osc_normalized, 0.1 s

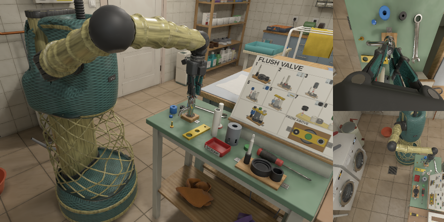R 626 63 162, 0 0 -100, 61 80 0, 17. Camera 880 -894 587, -33 81 -48, 92 40 3

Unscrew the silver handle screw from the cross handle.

[-0.012, -0.004, -0.002, 0.000, 0.000, -0.319, 0.70]
